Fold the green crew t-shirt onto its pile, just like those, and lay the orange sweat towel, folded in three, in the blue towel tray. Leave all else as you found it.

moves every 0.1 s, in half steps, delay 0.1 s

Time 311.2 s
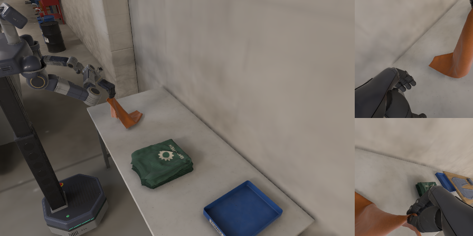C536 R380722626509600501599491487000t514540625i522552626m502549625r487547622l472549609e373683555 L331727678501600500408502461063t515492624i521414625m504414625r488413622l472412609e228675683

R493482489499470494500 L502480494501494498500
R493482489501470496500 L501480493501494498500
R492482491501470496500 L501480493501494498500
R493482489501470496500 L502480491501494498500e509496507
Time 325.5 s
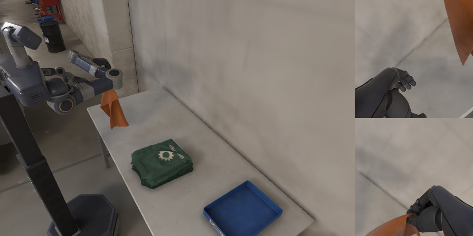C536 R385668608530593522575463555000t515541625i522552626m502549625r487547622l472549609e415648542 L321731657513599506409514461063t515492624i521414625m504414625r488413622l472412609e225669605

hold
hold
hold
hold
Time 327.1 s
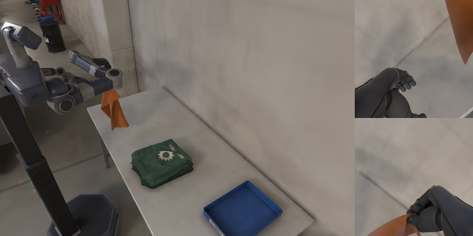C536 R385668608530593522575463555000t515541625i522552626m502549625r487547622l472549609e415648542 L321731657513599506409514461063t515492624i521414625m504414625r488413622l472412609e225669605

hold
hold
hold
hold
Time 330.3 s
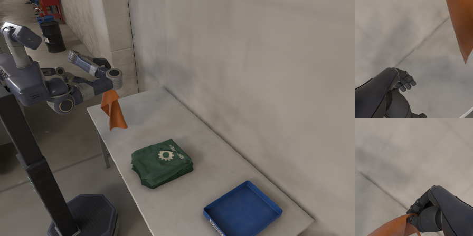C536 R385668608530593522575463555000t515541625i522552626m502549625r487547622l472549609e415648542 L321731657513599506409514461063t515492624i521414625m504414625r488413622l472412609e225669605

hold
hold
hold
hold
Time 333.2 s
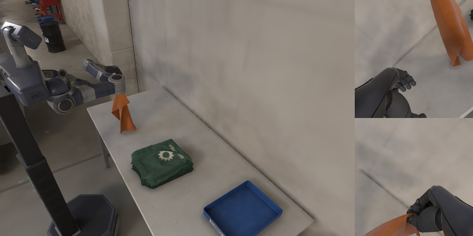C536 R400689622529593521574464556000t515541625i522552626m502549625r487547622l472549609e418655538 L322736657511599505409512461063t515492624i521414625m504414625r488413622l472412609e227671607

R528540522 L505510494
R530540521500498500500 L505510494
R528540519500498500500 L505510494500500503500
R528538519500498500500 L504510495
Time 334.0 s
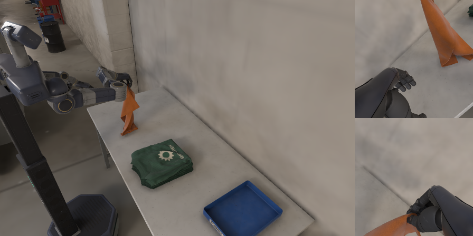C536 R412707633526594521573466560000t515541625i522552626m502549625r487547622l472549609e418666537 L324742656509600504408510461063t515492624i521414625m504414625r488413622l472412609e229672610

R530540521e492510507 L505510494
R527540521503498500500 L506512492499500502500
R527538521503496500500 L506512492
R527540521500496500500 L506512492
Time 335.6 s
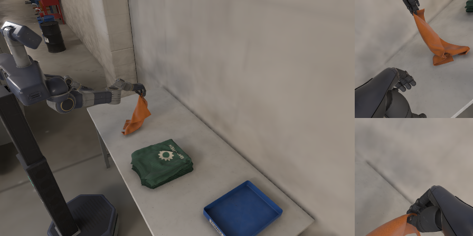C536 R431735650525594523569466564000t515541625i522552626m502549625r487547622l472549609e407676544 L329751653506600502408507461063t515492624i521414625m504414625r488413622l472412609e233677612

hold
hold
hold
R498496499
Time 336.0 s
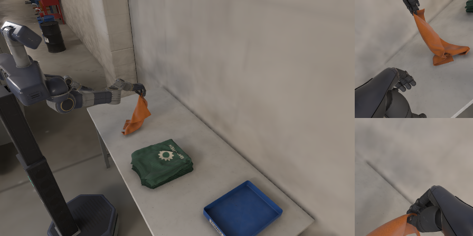C536 R431735650525594523569466564000t515541625i522552626m502549625r487547622l472549609e407676544 L329751653507600502408507461063t515492624i521414625m504414625r488413622l472412609e233677612

L500498497
hold
R499498494
hold
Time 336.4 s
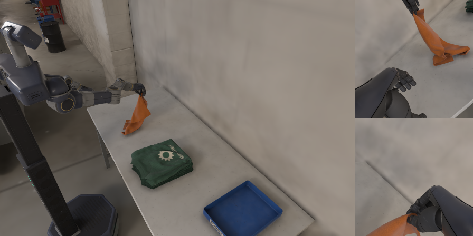C536 R430734650525594523569466564000t515541625i522552626m502549625r487547622l472549609e407675544 L328751653507600502408507461063t515492624i521414625m504414625r488413622l472412609e233677612

hold
R501492496 L508504493502498501500
R502484494 L515510491503494500500
R503474492501498498500 L524514486501492498500
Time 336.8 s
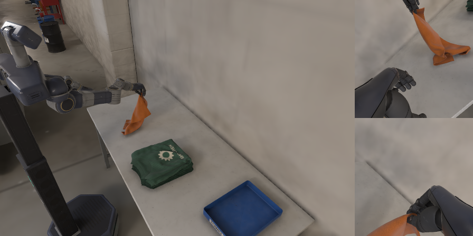C536 R431733650525594523569466564000t515541625i522552626m502549625r487547622l472549609e408675544 L330752652506600503409507459063t515492624i521414625m504414625r488413622l472412609e234679612

R503470490 L531518483501490498500
R506466489 L535522482500488500500
R505462491 L536524480500486500500
R505462491503500500500 L538526481501486498500
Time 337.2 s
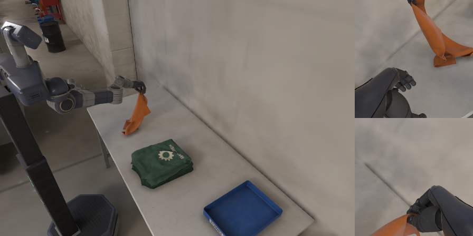C536 R432725648526594524568465564000t515541625i522552626m502549625r487547622l472549609e411672541 L339758649507600504414508450063t515492624i521414625m504414625r488413622l472412609e239690609

R505462491e514480495 L538526481501486498500
R506462489 L536524480503486500500
R505462491 L536524480503486500500
R505462491501500498500 L536526480501486498500
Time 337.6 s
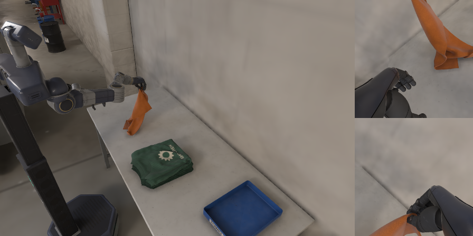C536 R433718647526593525568464564000t515541625i522552626m502549625r487547622l472549609e415669539 L346763646507600505419509442063t515492624i521414625m504414625r488413622l472412609e247704602

R505462491 L538526481501486498500
R505464491 L538526481503486500500e547542473
R505462491 L538524481503486500500e547538473
R506464489 L534522483501488498500e543536470
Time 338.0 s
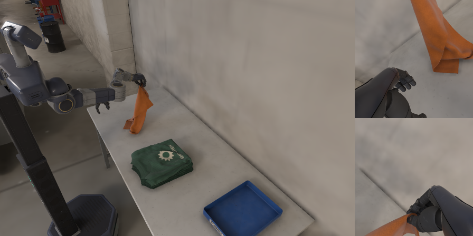C536 R434710646527593525568463564000t515541625i522552626m502549625r487547622l472549609e417665538 L354769642507600507426510434063t515492624i521414625m504414625r488413622l472412609e256714595

R502470491501500498500 L529520482501490498500e539530472
R502474494 L524516486501492498500
R502480494 L516510490501492498500
L508506493
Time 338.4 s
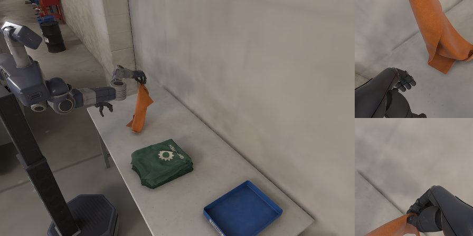C536 R435705645527593526568463563000t515541625i522552626m502549625r487547622l472549609e418663537 L360773640507599508431511429063t515492624i521414625m504414625r488413622l472412609e263719590

hold
hold
hold
hold
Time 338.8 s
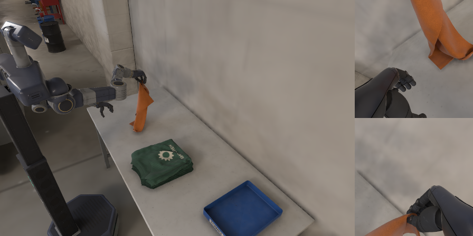C536 R435705645527593525568463563000t515541625i522552626m502549625r487547622l472549609e418663537 L360773640507599508431511429063t515492624i521414625m504414625r488413622l472412609e264719589

hold
hold
hold
hold
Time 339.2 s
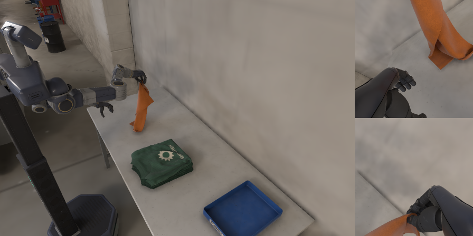C536 R435705645527593526568463563000t515541625i522552626m502549625r487547622l472549609e418663537 L360773640508599508431511429063t515492624i521414625m504414625r488413622l472412609e264719589

hold
hold
hold
hold
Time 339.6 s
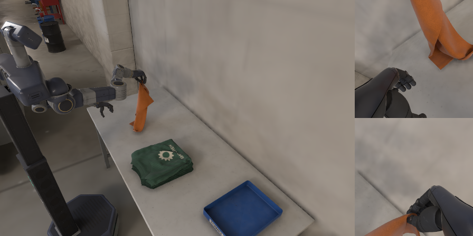C536 R435705645527593525568463563000t515541625i522552626m502549625r487547622l472549609e418663537 L360773640508599508431511429063t515492624i521414625m504414625r488413622l472412609e264719589

hold
hold
hold
R498496496
R497496495
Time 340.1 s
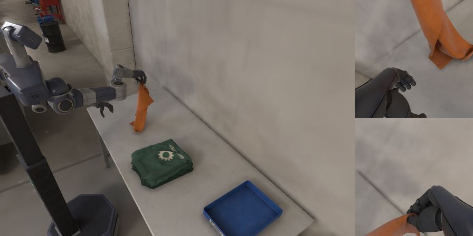C536 R435705645527593526568463563000t515541625i522552626m502549625r487547622l472549609e418663537 L360773640508599508431511429063t515492624i521414625m504414625r488413622l472412609e264719589

R495498493 B502500500
R493498492 B504500499
R489500491 B506500499
R487500490e502496497 B508501498
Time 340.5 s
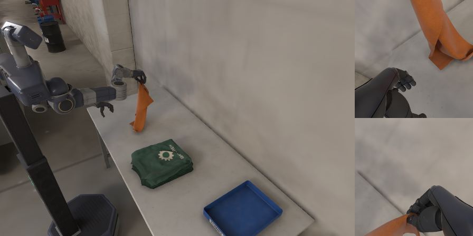C536 R434705645527593526568463563000t515541625i522552626m502549625r487547622l472549609e420663537 L361773641508599508431511429063t515492624i521414625m504414625r488413622l472412609e265719591

R484500488e504494495 B510501498
R480498487 B511500498
R477498484500498500500 B512500498
R478498480 B513500497
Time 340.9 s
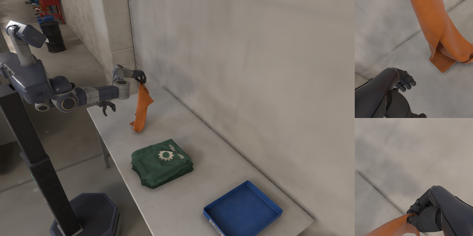C536 R434705645528593526568462563000t515541625i522552626m502549625r487547622l472549609e424663538 L365773644508599508430511429063t515492624i521414625m504414625r488413622l472412609e269719594

R476498479 B513500497
R472498481 B514500497
R470498479500498500500 B516500497
R470500479 B516500497
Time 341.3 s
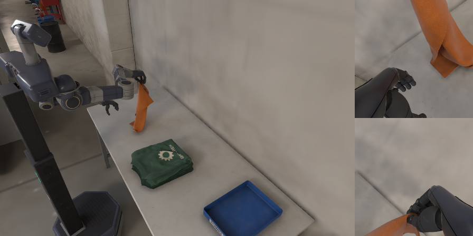C536 R434704645528593526568462563000t515541625i522552626m502549625r487547622l472549609e430664540 L371773648508599508430511430063t515492624i521414625m504414625r488413622l472412609e274719599

R473500479e505498494 B516500497
R470498479500498500500e505496494 B516500496
R470496479e502498497 B516500496
R472498478e501500498 B515500497
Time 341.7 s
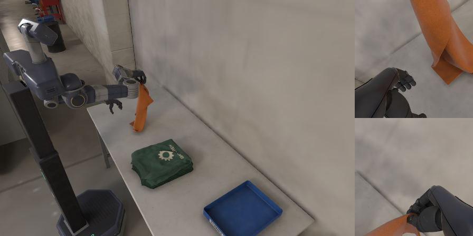C536 R435704644528593526568462563000t515541625i522552626m502549625r487547622l472549609e436664542 L377773652508599508429511431063t515492624i521414625m504414625r488413622l472412609e280719605

R473498479 B515500497
R474498482500498500500 B514501497
R475500483 B513501497
R477500484 B512500498
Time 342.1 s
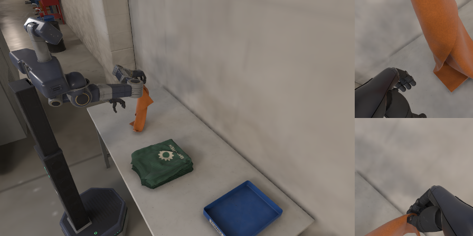C536 R434705644528593526568462563000t515541625i522552626m502549625r487547622l472549609e441664545 L383773656508599507428511431063t515492624i521414625m504414625r488413622l472412609e285719610

R480498484 B511500498
R484498485 B509500498
R487498487 B507500498
R489498491500498500500 B506500499
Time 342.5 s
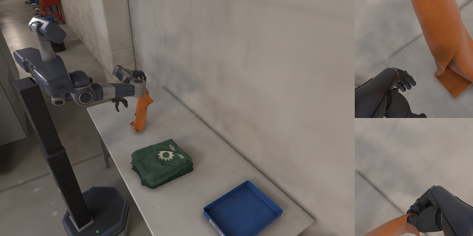C536 R435705644528593526568462563000t515541625i522552626m502549625r487547622l472549609e444665547 L387773659508599507428511432063t515492624i521414625m504414625r488413622l472412609e288719613

R491496493 L498498496 B504500499
R494498495 B502500500
hold
hold
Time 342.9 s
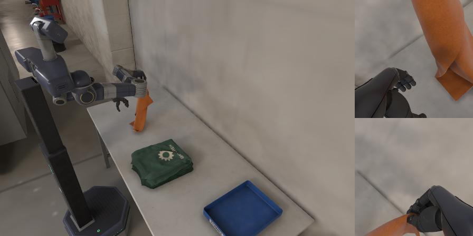C536 R434705644527593526568462563000t515541625i522552626m502549625r487547622l472549609e445665547 L387773659508599507428511432063t515492624i521414625m504414625r488413622l472412609e289719613

hold
hold
hold
hold
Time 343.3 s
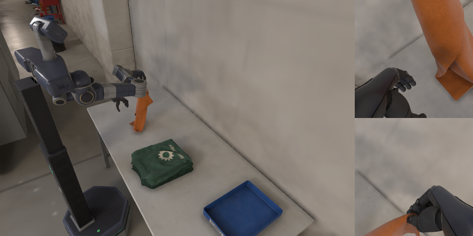C536 R434705644527593526568462563000t515541625i522552626m502549625r487547622l472549609e445665547 L387773659508599507428511432063t515492624i521414625m504414625r488413622l472412609e289719613

hold
hold
hold
hold
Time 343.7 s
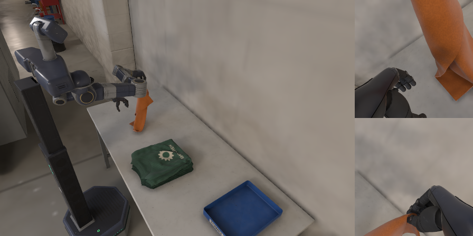C536 R434705644527593526568462563000t515541625i522552626m502549625r487547622l472549609e445665547 L387773659508599507428511432063t515492624i521414625m504414625r488413622l472412609e289719613

hold
hold
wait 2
L504504488500498500500
L510510477500496500500
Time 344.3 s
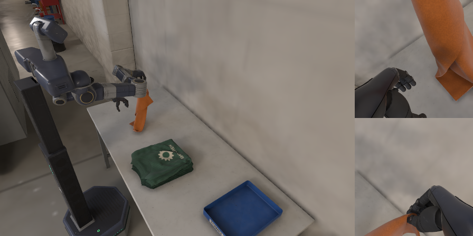C536 R434705644527593526568462563000t515541625i522552626m502549625r487547622l472549609e445665547 L387773659508599508428511432063t515492624i521414625m504414625r488413622l472412609e290720613

L517518468500494500500
L523522464499492502500
L525526461499492502500
L526530460500492500500
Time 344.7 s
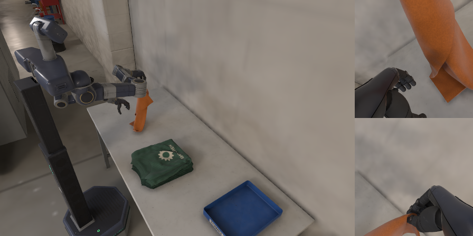C536 R434705644527593526568462563000t515541625i522552626m502549625r487547622l472549609e445665547 L392778653507600507431510428063t515492624i521414625m504414625r488413622l472412609e296723606

L524530463500490500500
L522530466499490502500
L522532469499492502500
L521534473500494500500
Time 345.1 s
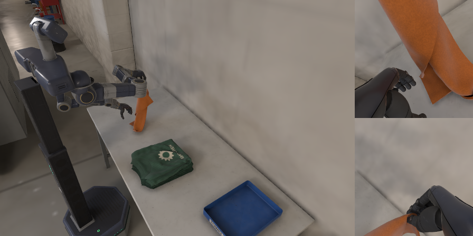C536 R434705644527593526568462563000t515541625i522552626m502549625r487547622l472549609e445665547 L398785645505600506436508423063t515492624i521414625m504414625r488413622l472412609e302725602

L524530486
L531526496500498500500
L529520502
L522514502
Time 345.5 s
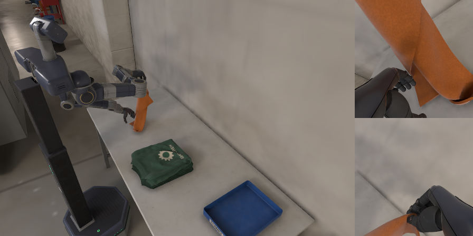C536 R434705644527593526568462563000t515541625i522552626m502549625r487547622l472549609e445665547 L404792643505600507438508422063t515492624i521414625m504414625r488413622l472412609e309723610

L512506501
L503500500
hold
hold
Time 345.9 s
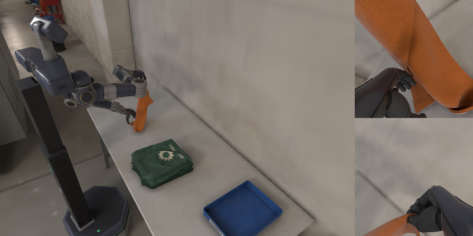C536 R434705644527593526568462563000t515541625i522552626m502549625r487547622l472549609e445665547 L406793643505600506438508422063t515492624i521414625m504414625r488413622l472412609e311723612

hold
hold
hold
L498504499
L498508499
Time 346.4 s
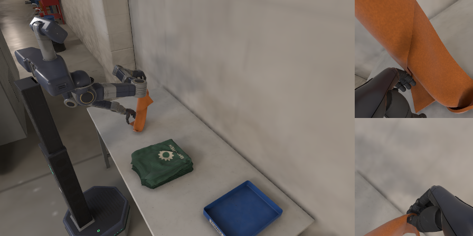C536 R434705644527593526568462563000t515541625i522552626m502549625r487547622l472549609e445665547 L406794643505600506438508422063t515492624i521414625m504414625r488413622l472412609e311723612

L498512499
L498518499
L498522499
L498522499499500502500
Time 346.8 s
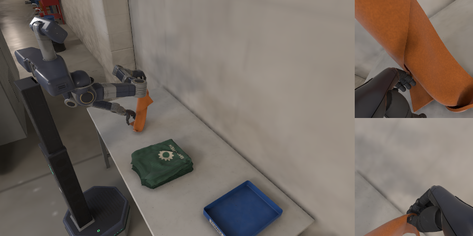C536 R434705644527593526568462563000t515541625i522552626m502549625r487547622l472549609e445665547 L406797643505600506438508422063t515492624i521414625m504414625r488413622l472412609e312723612

L498520499
L498516499
L498512499
L498510499
